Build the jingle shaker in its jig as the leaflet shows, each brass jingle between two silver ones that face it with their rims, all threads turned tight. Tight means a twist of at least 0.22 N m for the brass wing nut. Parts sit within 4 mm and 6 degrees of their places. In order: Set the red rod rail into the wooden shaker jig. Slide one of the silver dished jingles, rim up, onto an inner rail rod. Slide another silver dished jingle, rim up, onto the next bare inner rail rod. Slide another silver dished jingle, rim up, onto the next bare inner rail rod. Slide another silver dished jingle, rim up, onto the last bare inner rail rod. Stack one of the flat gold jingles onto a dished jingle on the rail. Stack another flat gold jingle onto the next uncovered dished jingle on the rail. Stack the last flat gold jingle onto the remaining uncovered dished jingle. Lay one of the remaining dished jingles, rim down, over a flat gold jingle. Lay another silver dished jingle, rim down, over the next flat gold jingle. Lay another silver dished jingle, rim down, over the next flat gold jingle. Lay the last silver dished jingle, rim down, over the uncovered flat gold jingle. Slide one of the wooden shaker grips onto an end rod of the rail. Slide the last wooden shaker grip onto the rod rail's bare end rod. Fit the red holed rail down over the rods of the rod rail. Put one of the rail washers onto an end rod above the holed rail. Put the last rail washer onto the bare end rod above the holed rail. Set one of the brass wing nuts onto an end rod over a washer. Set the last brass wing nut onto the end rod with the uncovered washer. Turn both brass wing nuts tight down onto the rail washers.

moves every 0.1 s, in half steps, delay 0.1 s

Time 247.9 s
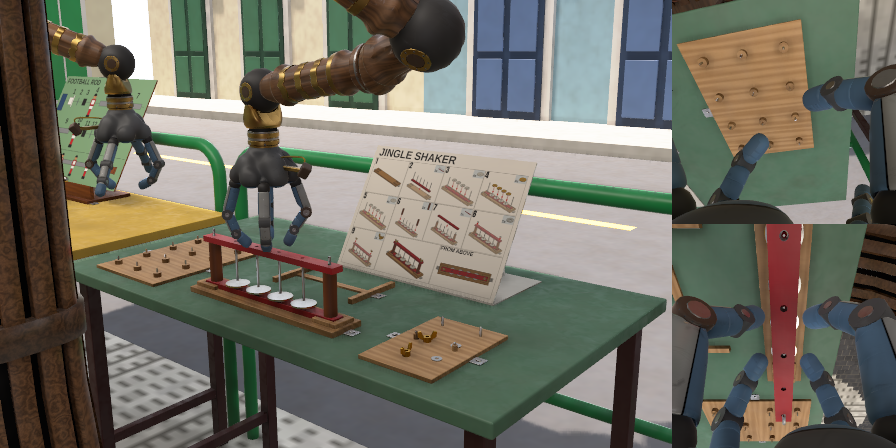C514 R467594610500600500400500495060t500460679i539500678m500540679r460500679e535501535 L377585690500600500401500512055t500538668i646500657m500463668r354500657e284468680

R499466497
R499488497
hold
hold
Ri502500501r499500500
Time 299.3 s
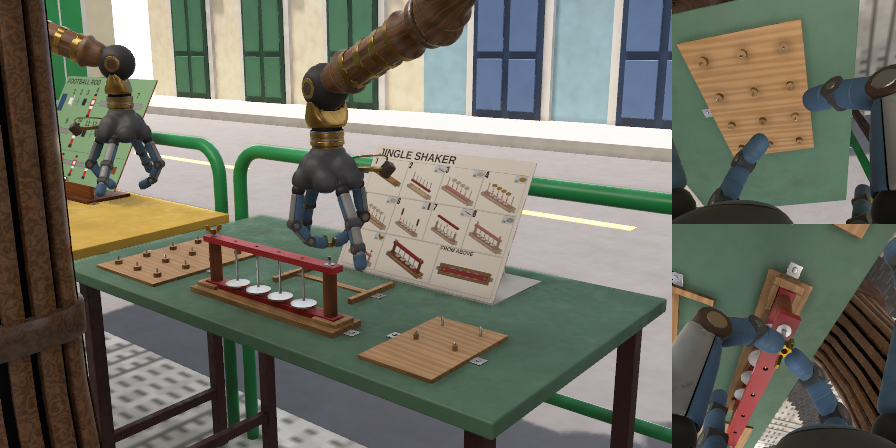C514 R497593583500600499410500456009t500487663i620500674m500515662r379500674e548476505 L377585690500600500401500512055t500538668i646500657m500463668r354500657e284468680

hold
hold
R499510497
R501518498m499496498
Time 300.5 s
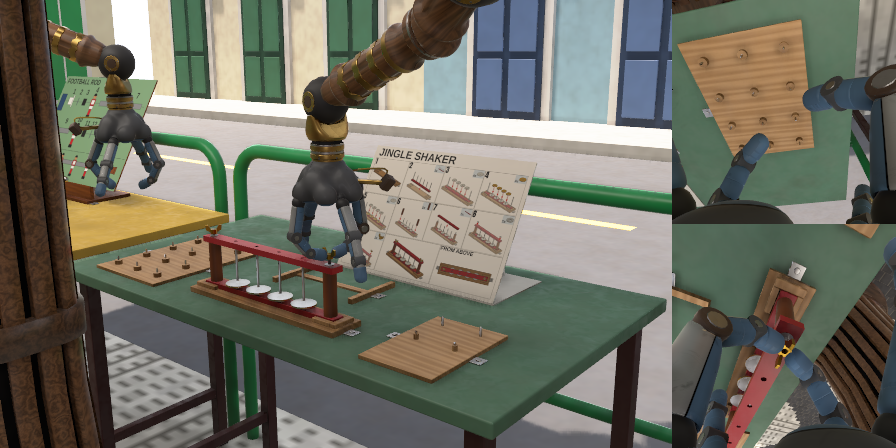C514 R497599583500600500410500455009t500487663i620500674m500515663r379500674e547479505 L377585690500600500401500512055t500538668i646500657m500463668r354500657e284468680

R499508497
R499510497
R501508498500504500500
R499504497500522500500
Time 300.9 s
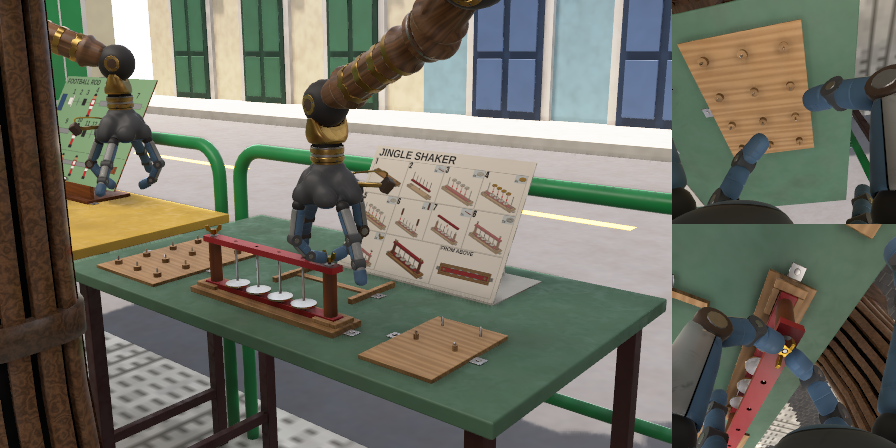C514 R497600583500600500410500455009t500487663i620500674m500515663r379500674e547480506 L377585690500600500401500512055t500538668i646500657m500463668r354500657e284468680

R499502497500546500500
R499500497500572500500
R500500496500594500500e448578438
R499502495501604498500
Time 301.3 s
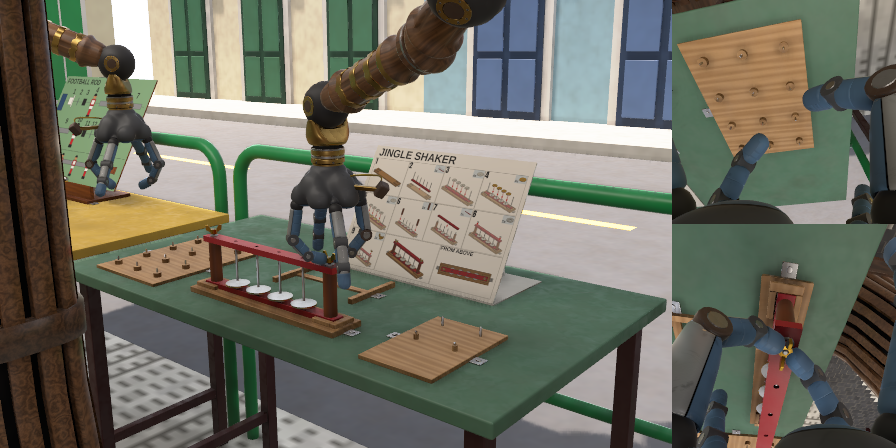C514 R497600583500600500401500487008t500487662i620500674m501515663r379500674e543487499 L377585690500600500401500512055t500538668i646500657m500463668r354500657e284468680

R499502495501606498500
R499500497500604500500
R498502496500604500500e415584459
R499502497500606500500
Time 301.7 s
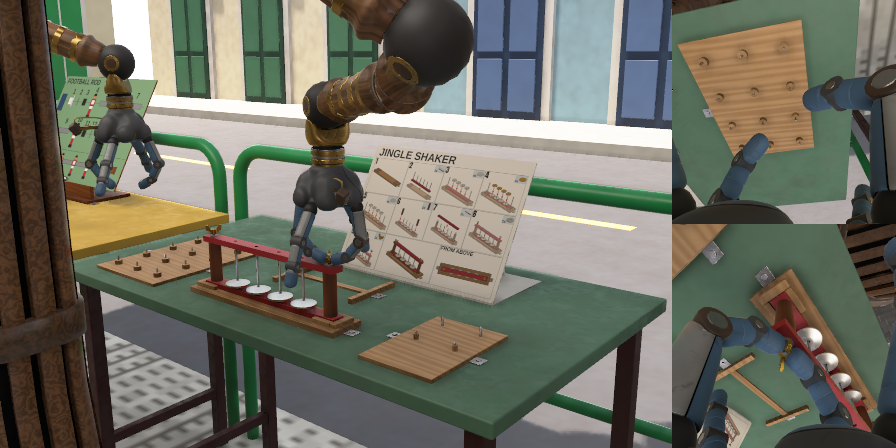C514 R497601583499600500420500560008t500487662i620500674m501515663r379500674e528505486 L377585689500600500401500512055t500538668i646500657m500463668r354500657e284468680

R498500496498606499500t500503498m497495497
R497500498499604497500
R498502499499600497500
R499502497500582500500e444538498
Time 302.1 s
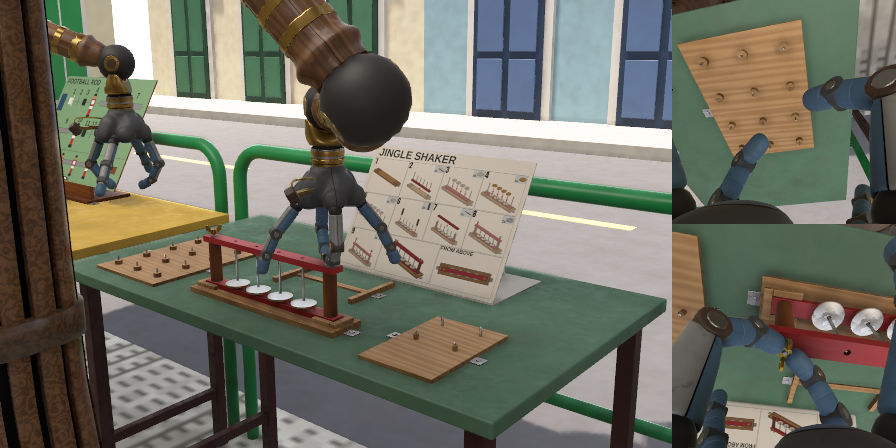C514 R497601582500600500487500599008t500487662i620500674m500515663r379500674e509521479 L377585690500600500401500512055t500538668i646500657m500463668r354500657e284468681

R499500497500560500500e474518501
R499500497500532500500
hold
hold
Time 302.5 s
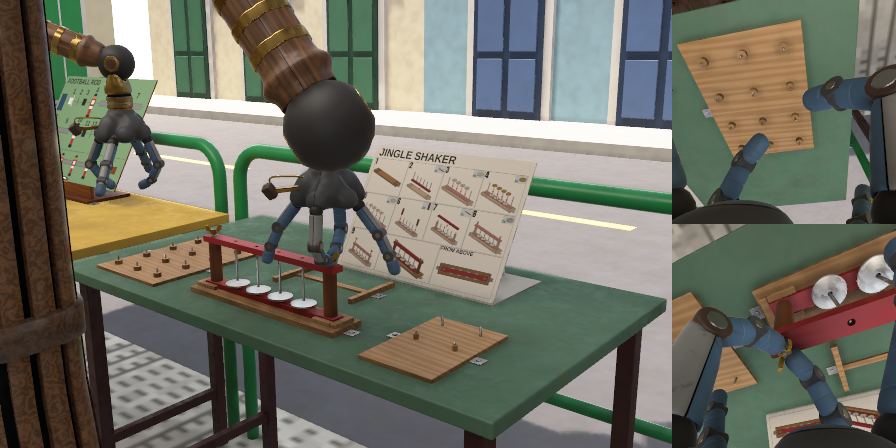C514 R497601583500600500533500594008t500487662i620500674m500515663r379500674e500527478 L377585690500600500401500512055t500538668i646500657m500463668r354500657e284469681

hold
Lt500503503i498500502m500496503r501500502
Lt500520510i490500508m500480510r510500508
Lt500545514i477500516m500457514r522500516
Lt500560508i469500518m500442509r530500518
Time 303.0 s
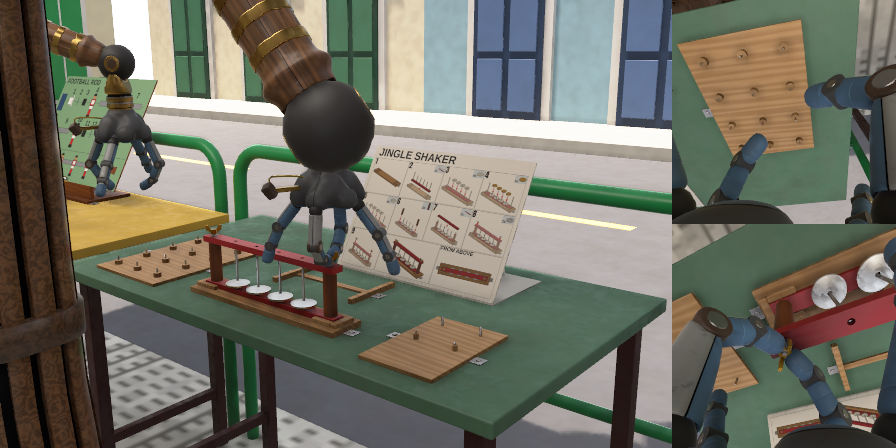C514 R497601583500600500533500594008t500487662i620500674m500515663r379500674e500527478 L377585690500600500401500512068t500544673i643500660m500456672r357500660e284468681

Lt500544500i474500513m500449500r526500513
Lm500469496
Lt500511497
hold
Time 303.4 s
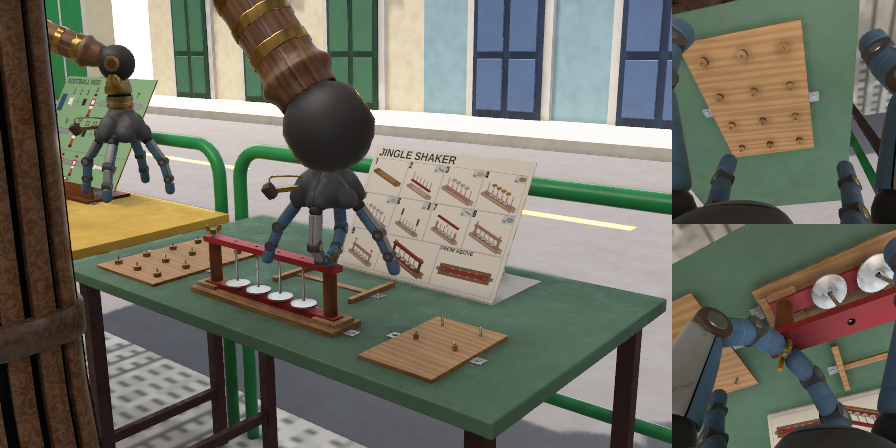C514 R497601583500600500533500594008t500487662i620500674m500515663r379500674e500527478 L377585690500600500401500512189t500603680i612500678m500395680r388500678e284468681

hold
hold
hold
Rt500501499m499497498
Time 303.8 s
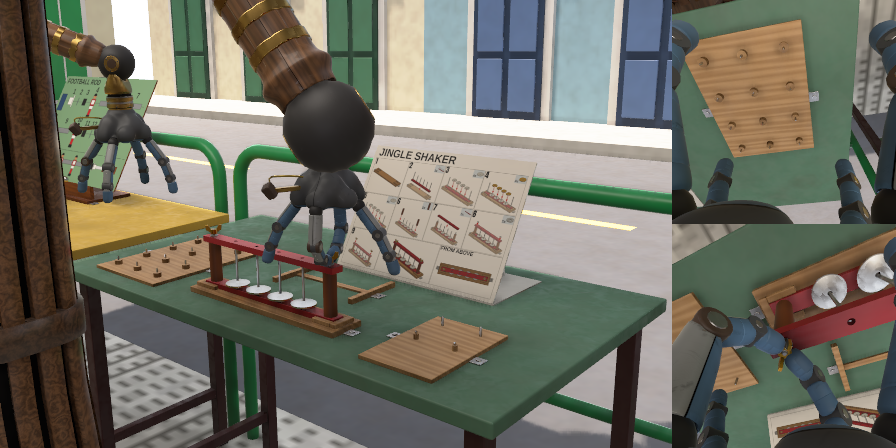C514 R497601583500600500533500594010t500486663i620500674m500516663r379500674e500527478 L377585690500600500401500512195t500610679i610500678m500391679r390500678e284468681

Rt500500501m500499500
Rt500499500m500501500
Rt500498500m500502500
Rt500498499m500502499
Rt500497500m500503500
Rt500494500i511500494m500506500r490500494
Rt500494500i518500490m500504500r484500490
Ri518500488r484500489
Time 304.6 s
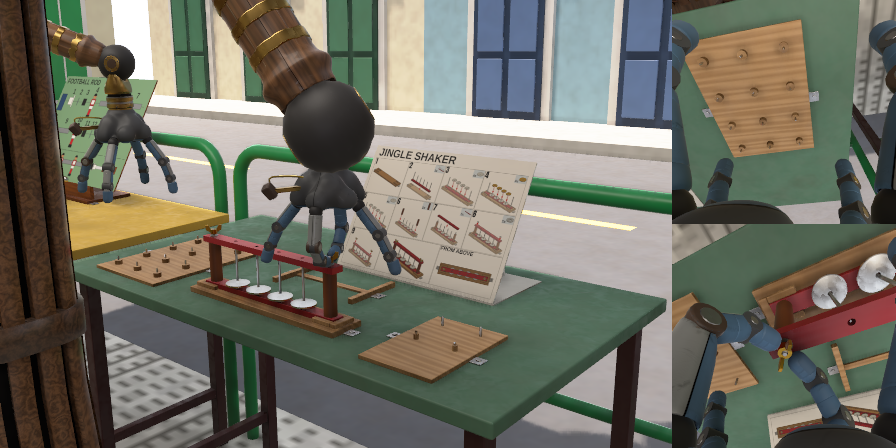C514 R497601582500600500533500594020t500481663i626500671m500521663r374500672e500527478 L377585690500600500401500512195t500610679i610500678m500391679r390500678e284468681

Ri513500490r487500491
R501492498i508500493r491500493
R501480498i506500495r493500495
R499464497e523486504
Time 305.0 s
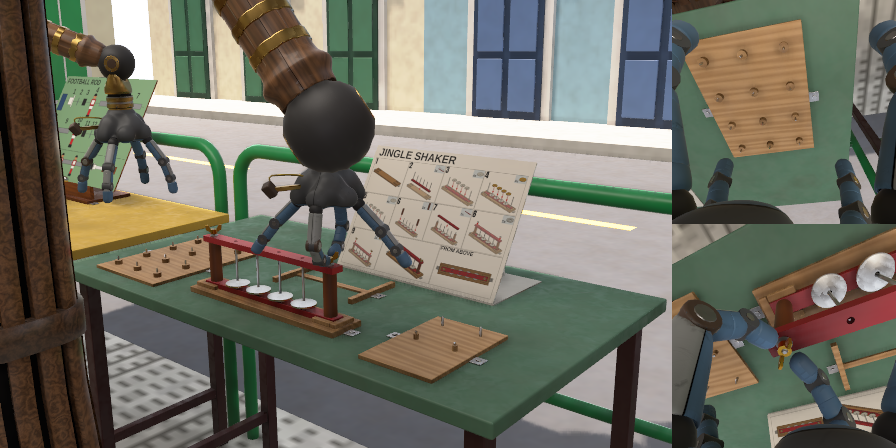C514 R497599583500600500533500594024t500478663i643500660m500522663r357500660e500527478 L377585690500600500401500512195t500610679i610500678m500391679r390500678e284468681

R499450497r498500498e545470505
R501446498e538476506
R499454497500500500500e518490505
R499470497
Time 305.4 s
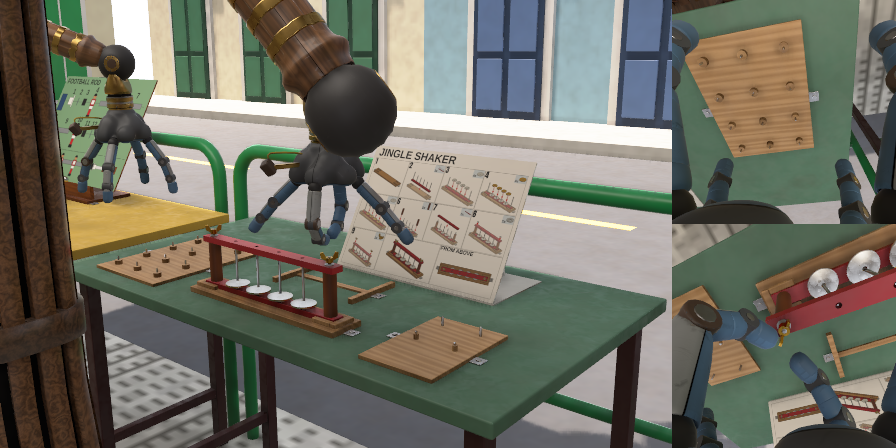C514 R497589583500600500533500594024t500478663i645500658m500522663r355500658e507523478 L377585690500600500401500512195t500610679i610500678m500391679r390500678e284468681

R499488497 L499498497
hold
hold
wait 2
R502500497
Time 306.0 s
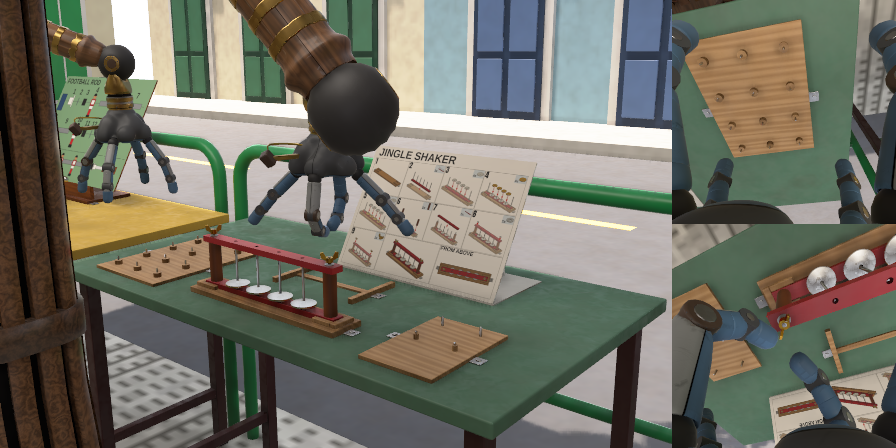C514 R497587583500600500533500594024t500478663i645500658m500522663r354500658e508522479 L377585690500600500401500512195t500610679i610500678m500391679r390500678e284469681

hold
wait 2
Rt500496503i499500501m500503503r501500501
Rt500478514i491500508m500522514r509500508
Rt500446520i478500515m500547519r522500515
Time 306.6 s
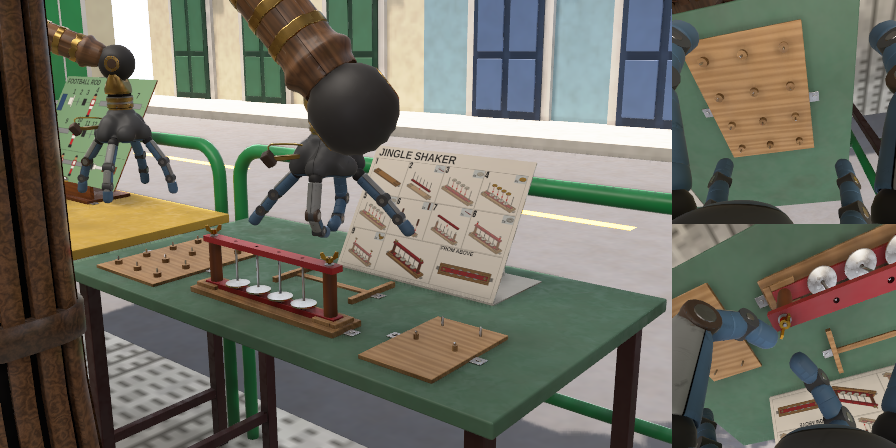C514 R497587582500600500533500594026t500477663i645500658m500522663r355500658e508522479 L377585690500600500401500512195t500610679i610500678m500391679r390500678e284469681

Rt500430513i469500518m500569513r531500518
Rt500440501i474500513m500562503r527500513
Rt500465495m500543496
Rr506500503
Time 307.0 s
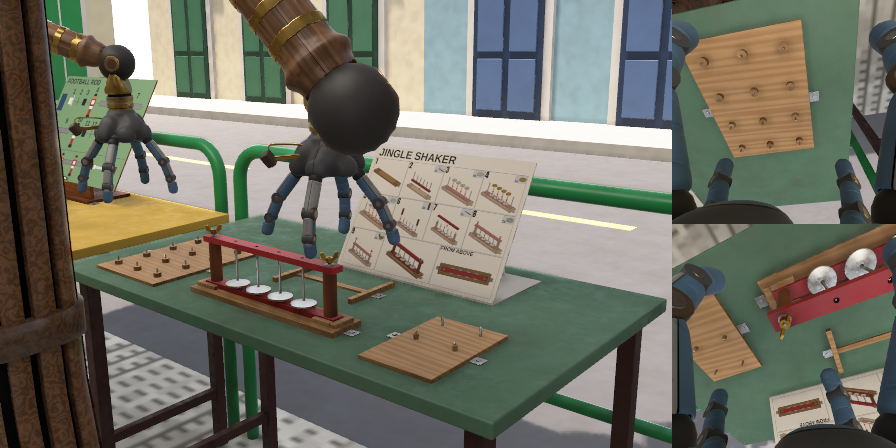C514 R497587582500600500533500594165t500405682i616500676m500590683r384500676e508522479 L377585690500600500401500512195t500610679i610500678m500391679r390500678e284469681

hold
Rt500499500
hold
R499498497500488500500t500509500i493500500m500494500r506500500 L507496492500492500500t500493500i493500500m500505499r507500500
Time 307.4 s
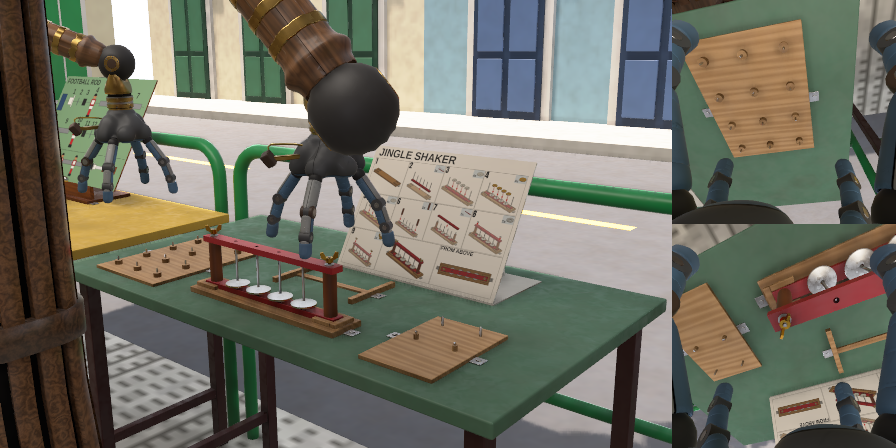C514 R497587582500600500533500594195t500390679i611500678m500610679r390500679e508522479 L377585690500600500401500512195t500610679i610500678m500391679r390500678e284469681

R499498497500468500500t500513500i488500500m500489500r511500500 L516492484500478500500t500488500i488500500m500511499r512500500
R499498497500452500500t500511500i488500500m500488500r511500500 L524490474500468500500t500488500i488500500m500511500r512500500
R502500497500446500500t500507500i488500500m500489500r511500500 L531488469500462500500t500491500i488500500m500512500r512500500
R502500497500444500500t500505500i488500500m500489500r511500500 L536486465500454500500t500494500i488500500m500512500r512500500
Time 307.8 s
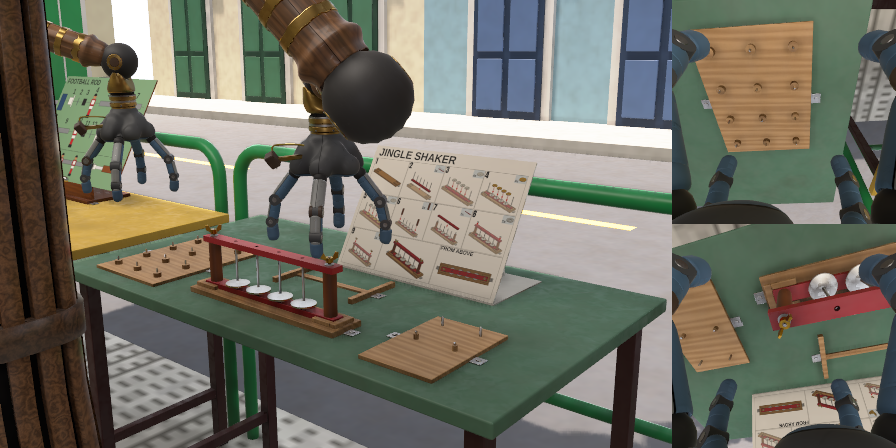C514 R497587582500600500512500599177t500402679i599500679m500599679r401500679e514518479 L380584687500600500400500497178t500599679i599500679m500401679r401500679e285473679

R499498497500442500500t500504500i488500500m500489500r510500500 L541484461502446501500t500496500i488500500m500512500r512500500
R499498497502442501500t500505500i488500500m500489500r510500500 L543484458502442501500t500495500i488500500m500512500r512500500e526562487
R499498497501442503500t500507500i488500500m500489500r511500500 L545486454500440500500t500493500i488500500m500512500r512500500e530564485
R499498497500440500500t500508500i488500500m500489500r511500500 L546486455500438500500t500492500i488500500m500512500r512500500
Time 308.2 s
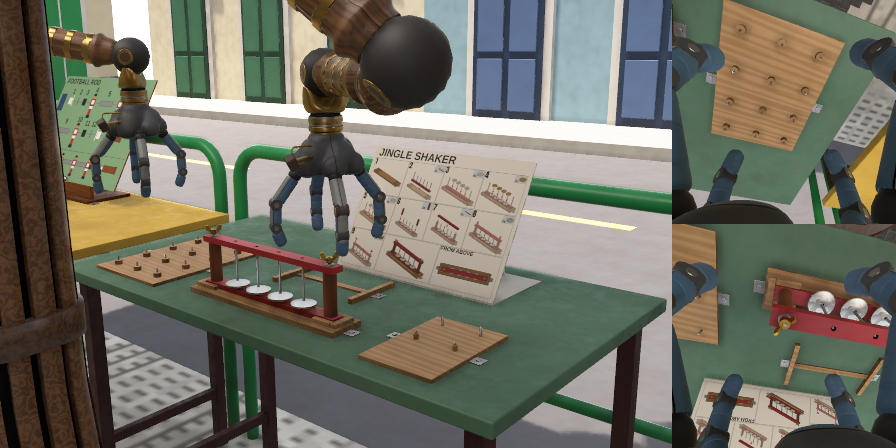C514 R497587582500600500469500595157t500409679i584500679m500585679r413500679e525508482 L389580679500600500409500459156t500591679i584500679m500416679r416500679e288485676

R498498499500440500500t500509500i488500500m500489500r511500500 L546486455500438500500t500491500i488500500m500512500r512500500
R498498499500442500500t500509500i488500500m500488500r511500500e538458522 L546488455501440498500t500491500i488500500m500512500r512500500
R499498497500442500500t500509500i488500500m500488500r511500500 L545492454500438500500t500490500i488500500m500512500r512500500
R499498497502442501500t500509500i488500500m500488500r512500500 L547494453500438500500t500490500i488500500m500512500r512500500
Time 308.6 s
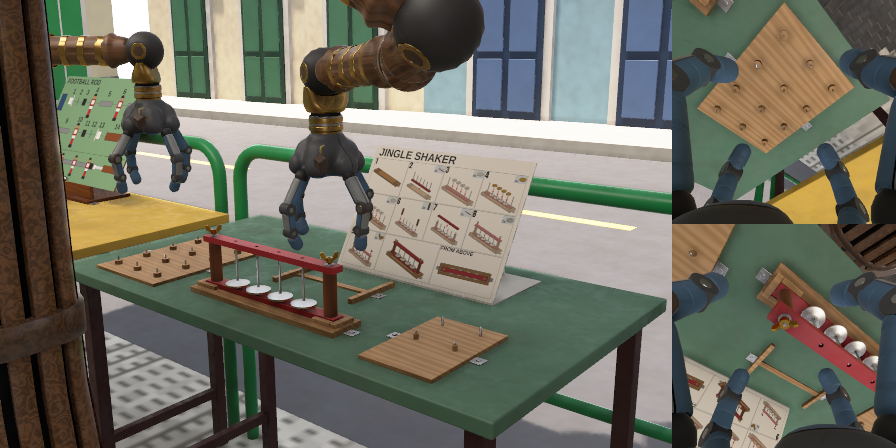C514 R497587582501600500430501571132t500420679i570500679m500572679r427500679e534497487 L400578670500600500437500422130t500580679i569500679m500430679r431500679e295501671

R499498497501442503500t500509500i488500500m500488500r512500500 L547498453500438500500t500490500i488500500m500512500r512500500
R499498497499442502500t500511500i488500500m500488500r512500500 L546504455502438501500t500489500i488500500m500512500r512500500
R500498500500440500500t500512500i488500500m500488500r513500500 L546506455502438501500t500488500i488500500m500512500r512500500e555558472
R498498499500440500500t500512500i488500500m500487500r513500500 L545508454500438500500t500488500i488500500m500512500r512500500e553536491
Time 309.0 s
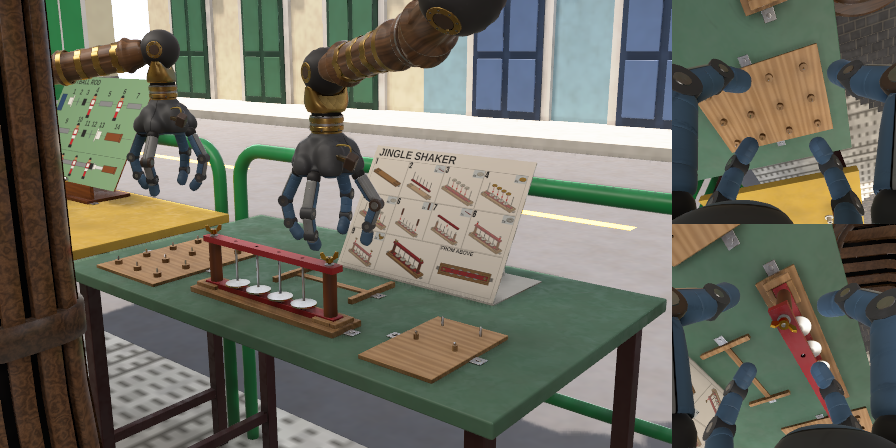C514 R497586582500600500406500533105t500432679i555500679m500557679r441500679e542487493 L410577660500600500481500402102t500567679i555500679m500445679r445500679e307518662

R498498499500442500500t500512500i488500500m500487500r513500500 L544512456501438498500t500488500i488500500m500512500r512500500e552524502
R498496499500442500500t500513500i488500500m500487500r513500500 L544516456501440498500t500488500i488500500m500512500r512500500e551530488
R498496499500442500500t500513500i488500500m500487500r514500500 L543516458500440500500t500487500i488500500m500512500r512500500e552530486
R498498499500442500500t500513500i488500500m500487500r514500500 L543516458500440500500t500487500i488500500m500512500r512500500e550536473
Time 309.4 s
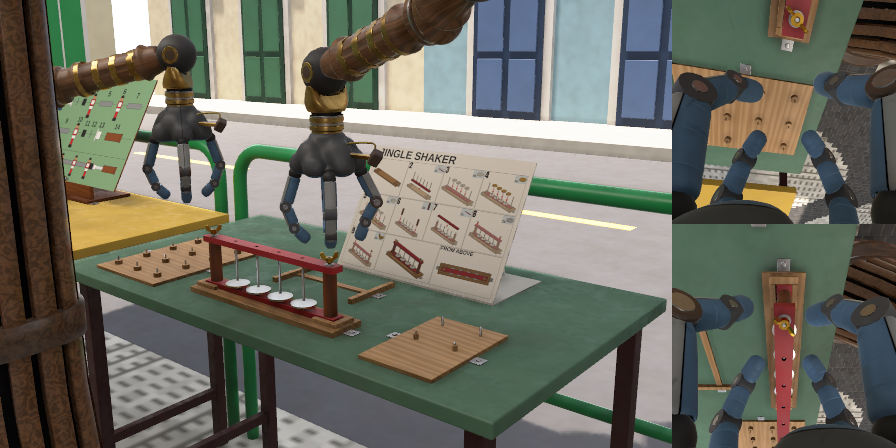C514 R497586582500600500401500488073t500448679i541500679m500542679r457500680e548476501 L421580651500600500528500404072t500551679i540500679m500459679r460500679e318525659

R498498499500440500500t500513499i494500499m500492499r512500499 L542516459501442498500t500487500i495500500m500507500r505500500
R498498499500442500500t500513499i494500499m500493499r507500499 L538514462501448498500t500487500i494500500m500506500r506500500
R498498499502446501500t500509500i499500500m500498499r502500499 L530512467501456498500t500494499i498500499m500502499r502500499
R497498498499450502500t500506497i487500495m500487494r513500494 L525510473501462498500t500493496i485500494m500515494r515500494
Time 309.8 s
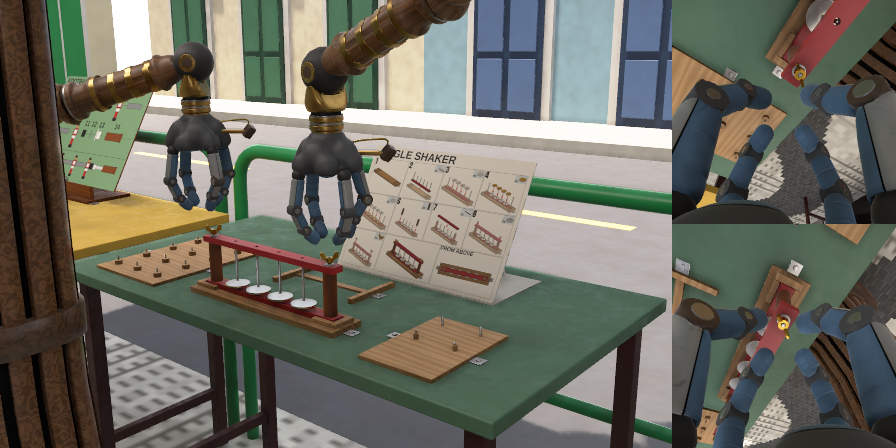C514 R497586582501600500416501446044t500466679i530500679m500530679r471500679e552466510 L430584642500600500566500425044t500534679i530500679m500470679r470500679e329535650

R496496500500452500500t500501500i499500500m500498500r501500500 L522508478500468500500t500497500i498500500m500502500r502500500
R497496501500464500500t500501500i499500500m499500500r501500500 L513506485500480500500t500496499i495500498m500505498r505500498
Rt500512495i486500493m500487493r513500493 L504502493501492498500t500486494i482500490m500518490r518500490
Rt500500501i501500502m500502502r497500502 Lt500500501i504500502m500496502r497500502
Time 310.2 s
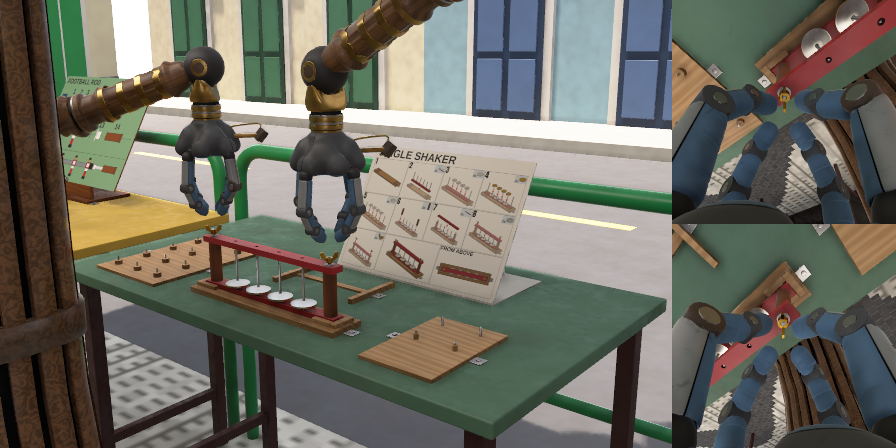C514 R497586582500600500439500421034t500470678i525500677m500524677r476500677e554458517 L436586638500600500582500442031t500528678i523500677m500477677r477500677e334540641

R497500498500500500500t500500501i499500500m500500501r501500500 L497498498500500500500t500500501i500500501m500500501r500500501
Rt500507497i489500495m500489495r510500495 Lt500506504i513500506m500487506r487500506
R497498501t500500501i501500500m500501500r499500500 L498500499
Ri508500504m500508504r491500504
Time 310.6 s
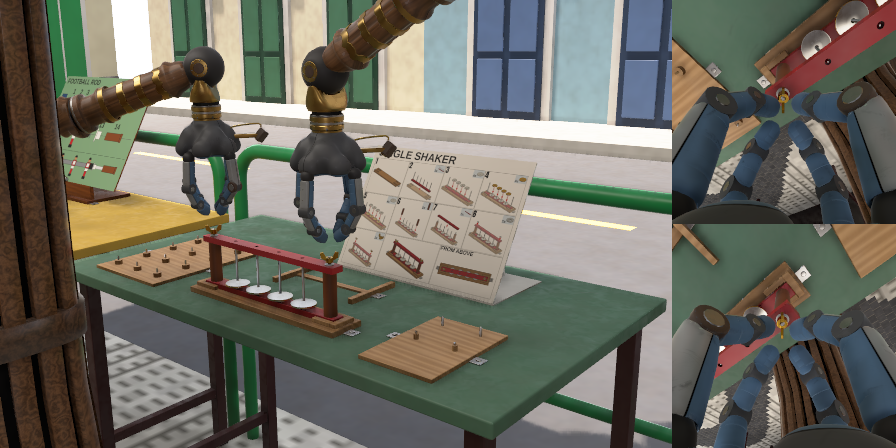C514 R497586582500600500441500420023t500476676i518500675m500519675r482500675e554458517 L436586637500600500582500443026t500525677i521500676m500479676r479500676e334541640

hold
R495498501m500507503 L496500502
R495496501r498500501
Rm500501500 L496500500
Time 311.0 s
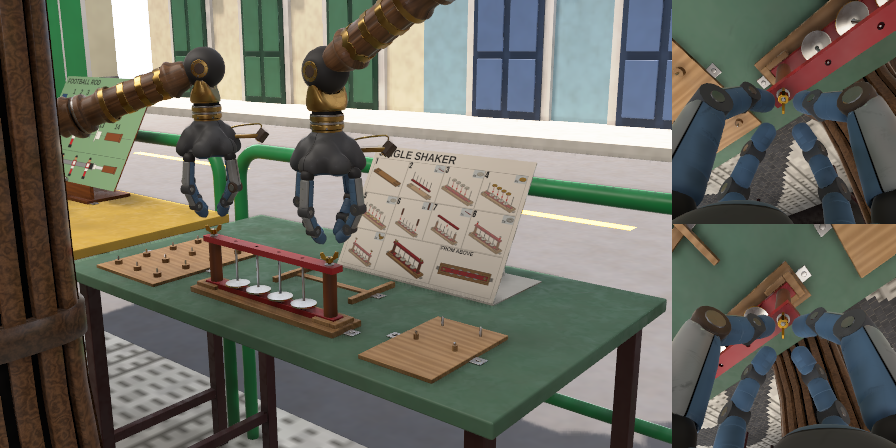C514 R497586583500600500440500420032t500474678i526500679m500526679r474500679e554458517 L436586638500600500582500443033t500526679i527500678m500474678r474500678e334540640

Ri501500500
hold
Ri498500500m500499500r501500500 Lt500499500
R497500501t500506500i495500500m500495500r505500500 L497500501t500494500i494500500m500506500r506500500
R497504501t500510500i495500500r505500500 L497502501t500492500i492500500m500508500r508500500
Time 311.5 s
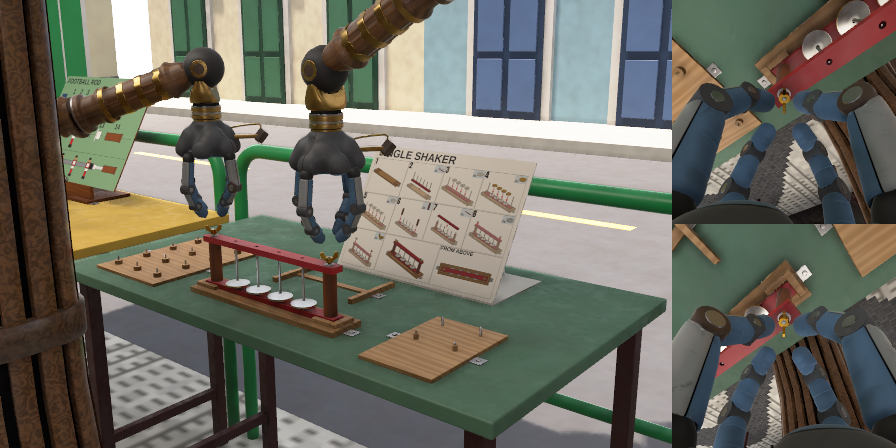C514 R497586583500600500440500420033t500474679i526500679m500527679r473500679e554458518 L436586638500600500582500443033t500526679i527500678m500474678r474500678e334540641

Rt500505500i494500500m500494500r506500500e498512496 L498504499t500491496i487500494m500514494r513500494
R498504499t500504500i494500500m500494500r506500500 L497506498500502500500t500498500i499500500m500502500r501500500
R498504499t500501500i498500499m500498499r502500499 L497504498t500499501i499500501m500501501r501500501
R498504499t500508496i489500494m500489494r511500494 L498504499t500491495i487500493m500513493r513500493
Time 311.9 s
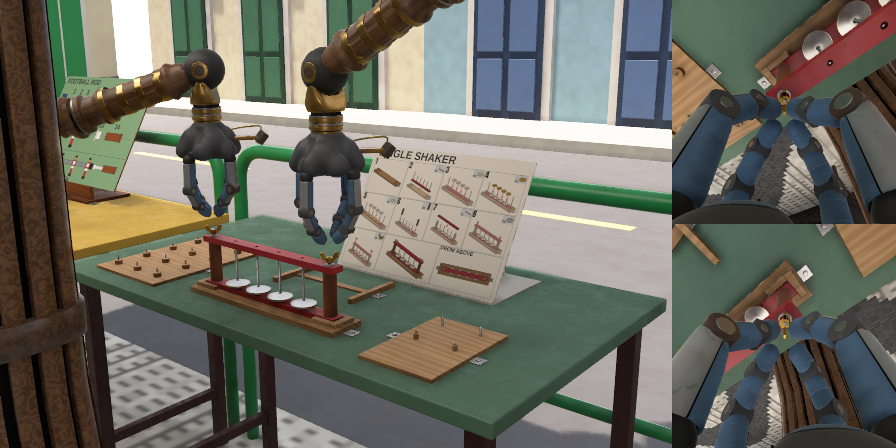C514 R497587583500600500440500420019t500481679i520500679m500520679r480500679e554459517 L436587638500600500582500443013t500517677i517500676m500484676r484500676e334540641

R498504499t500501500i497500499m500497499r503500499 L497504501t500499501i500500501m500500501r500500501
R498504499t500506497i490500495m500490495r510500495 L497504501t500497499i496500498m500504498r504500498
R497504501t500510494i484500491m500485491r516500491 L498504499501502498500t500497499i496500498m500505498r504500498
R496504500t500512493i482500489m500482489r518500489 L498504499t500502502i502500503m500497503r498500503
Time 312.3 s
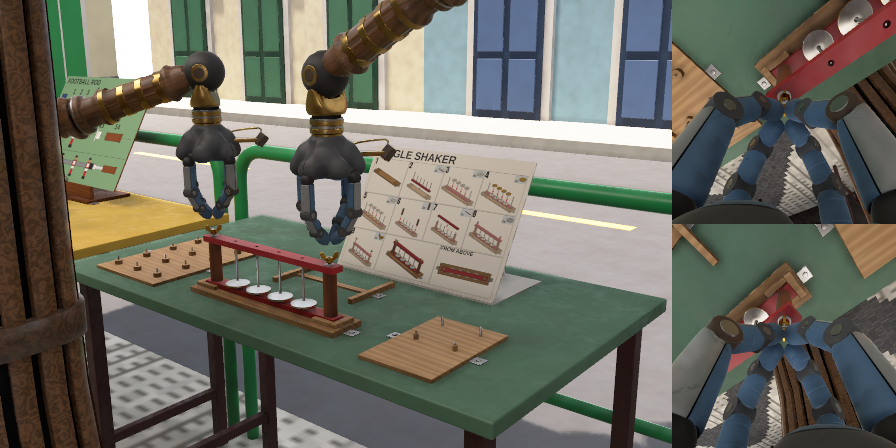C514 R497588583500600500440500420008t500486677i513500676m500513676r487500676e554460517 L436588638500600500582500442009t500515677i514500676m500486676r486500676e334540641

R496504500t500506497i490500495m500490495r510500495 L497504501t500497499i497500499m500504499r503500499
R498504499t500499500i499500500m500499500r500501500 L497504501t500503502i505500503m500495503r495500503
R498504499t500495503i507500504m499507504r493500504 L497504498i503500502m500496502r497500502
R498504499i507500503 L497504498500502500500m500496502
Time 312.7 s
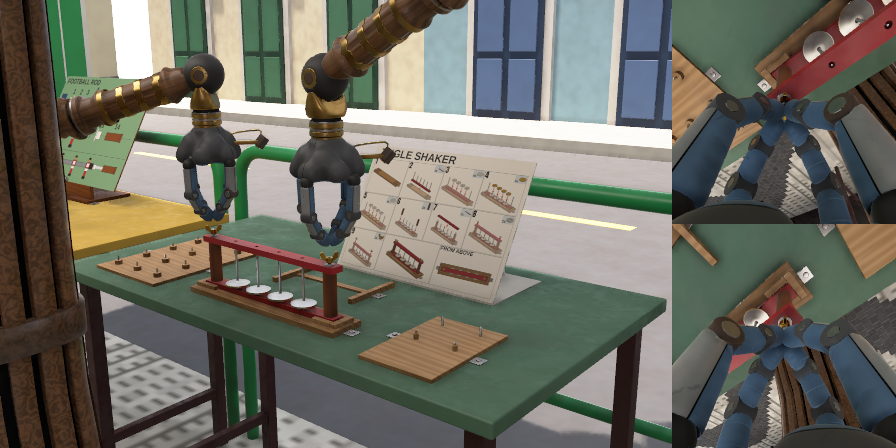C514 R497589583500600500440500420004t500487676i511500676m500511675r489500675e553461517 L436589638500600500581500442006t500513677i513500676m500487677r487500677e333540641

R497510501 L498510499
R497518501 L498520499
R497524498 L497524501
R498522499m501500500 L497522501
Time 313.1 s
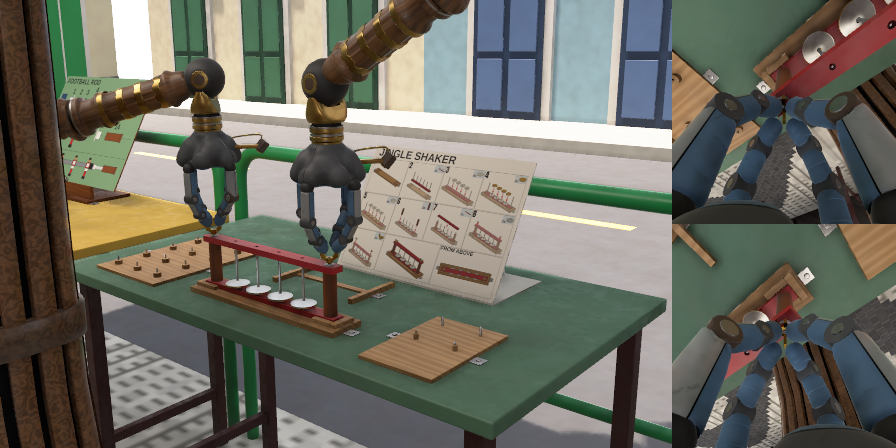C514 R497592583500600500440500420014t500483679i517500678m499517679r483500679e553463518 L436592637500600500581500441013t500516679i517500679m500484679r483500679e333540641

R498514499500518500500i499500500 L498514499500516500500
R498504499500542500500 L497506498500540500500
R498500499500572500500m500499500 L496500500500570500500
R497500498501596498500 L497498501498596499500r500499500e508448595
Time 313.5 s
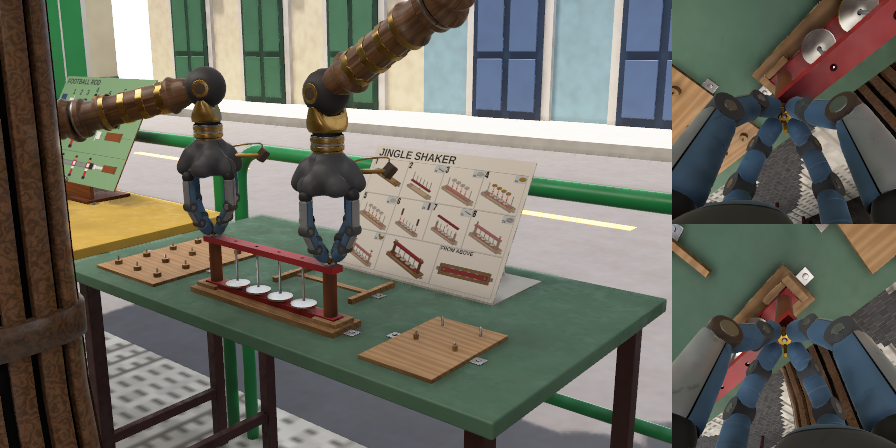C514 R497595583500600500429500430015t500483679i517500679m501518679r483500679e552468514 L436596638500600500571501430013t500517679i517500679m500484679r483501679e333538645

R496500500501610498500 L498500499498608499500
R497500501500614500500 L498500499500612500500r500498500
R498500499500614500500m498499500 L497498501500612500500i498501499r501497500
R498500499499614497500m497499500e432596438 L497498501497612501500e538420595
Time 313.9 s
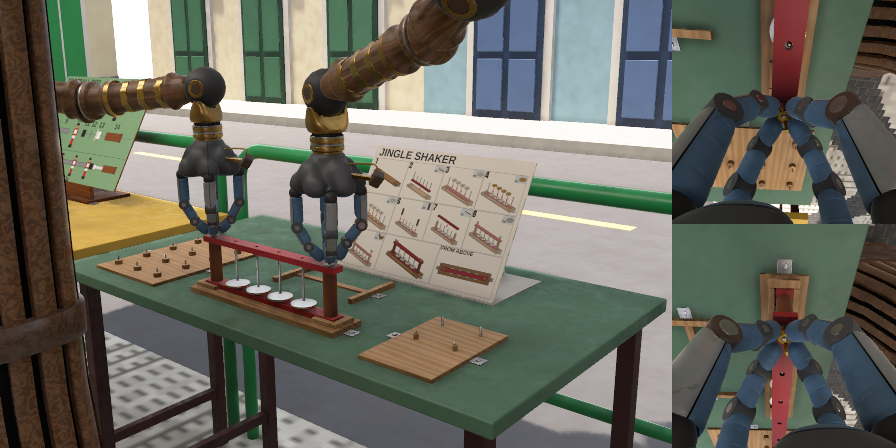C514 R497595583499600500400499501015t500483679i516500679m502517679r483500679e543486498 L436596637500600501501501400013t500517679i518499679m500484679r483501679e336526666

R496500500499614497500 L497500501497612501500r501497499
R497500501501614498500t500501499 L497500501498612499500
R498500499501614498500 L498498499498612499500i498502499e553414572
R496500500500614500500m497499499 L498498499499612502500
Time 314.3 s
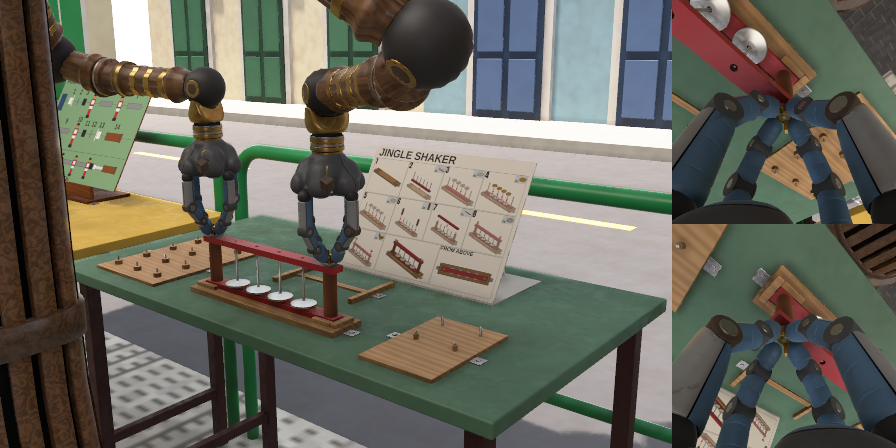C514 R497595583500600500436500577015t500483679i516500679m501517679r483500679e527506485 L436596638500600501426501433013t500517679i517499679m500484679r483501679e344508684

R497500501498612499500 L497498501499612502500i498502499
R498500499498612499500t500502499e395580491 L497500501497610501500e566412547
R497500498499614497500 L498500499498610499500
R497500498499614497500t500502500 L498498499500612500500r502498500
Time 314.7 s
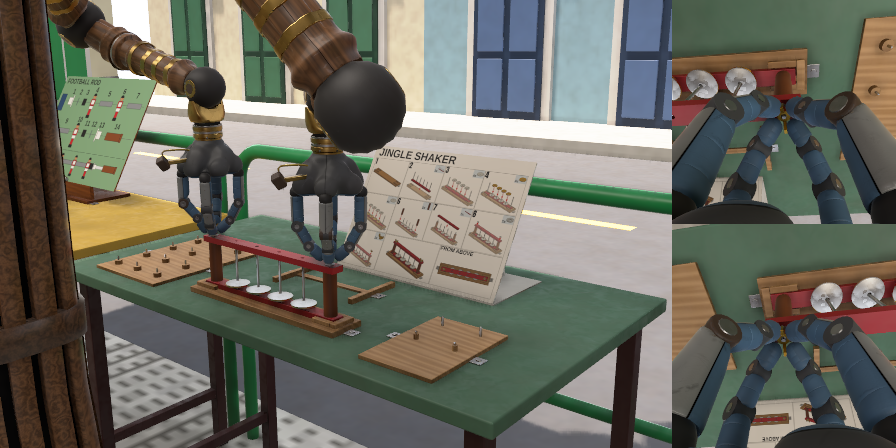C514 R497595583499600500517500599014t500483679i516500679m500517679r483500679e506524479 L436596638500600500401500512013t500517679i517500679m500484679r483500679e358489697

R498500499498614499500 L498498499500612500500i498501499e579414522
R498500499500614500500m499499500 L498498499499612502500
R498500499501608498500e406546523 L498498499499606502500
R498500499499598497500e436530523 L498500499499598502500
